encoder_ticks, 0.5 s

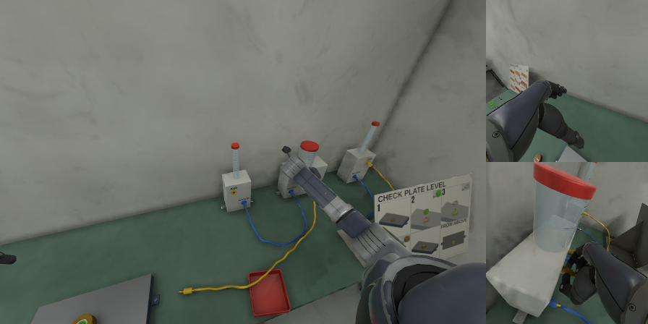R joints 52 56 -68 75 5 -91 106, 582 -464 113, 33 -11 -94, -2 -99 11, 2, tips 18 34 106, 19 58 108, 7 45 62, -10 43 55, -22 42 51. L joints 84 55 -48 124 39 -93 57, 442 420 313, 47 -12 -87, -62 -75 -23, 96, tips 15 12 123, 21 -106 124, 4 -106 125, -13 -107 122, -28 -104 102. Torso joints 589. Base. Camera 117 -26 664, 76 -24 -61, -30 -95 0
2639,2683,1269,2905,2101,1012,3253,2,18,34,106,19,58,108,7,45,62,-10,43,55,-22,42,51,3001,2675,1502,3456,2494,990,2700,96,15,12,123,21,-106,124,4,-106,125,-13,-107,122,-28,-104,102,589,0,0,2048

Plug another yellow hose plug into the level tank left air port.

2633,2685,1272,2898,2103,1013,3250,12,17,26,107,18,66,108,7,45,65,-10,42,57,-22,41,52,3002,2674,1503,3457,2495,990,2699,96,15,12,123,21,-106,124,4,-106,125,-13,-107,122,-28,-104,102,589,0,0,2048
